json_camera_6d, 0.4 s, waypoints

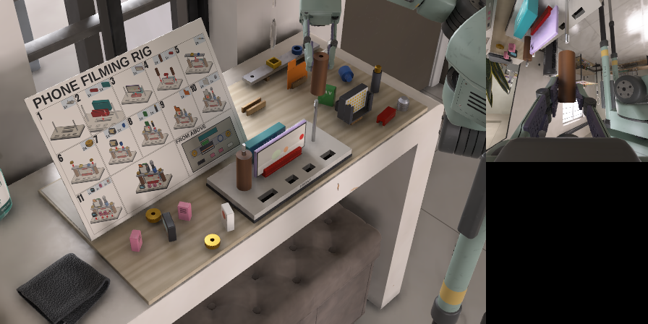R 157 -210 1403, -3 95 -30, 100 2 -3, 29. Base. Camera 1039, 0 -74 -68
{"arm": {"position": [0.157, -0.210, 1.403], "rotation": [0.019, 0.297, 0.955, 0.999, 0.023, -0.027], "gripper": 0.029}, "base": [0.000, 0.000, 0.000]}

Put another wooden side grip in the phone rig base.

{"arm": {"position": [0.157, -0.151, 1.459], "rotation": [0.027, 0.297, 0.954, 0.999, 0.019, -0.035], "gripper": 0.027}, "base": [0.000, 0.000, 0.000]}
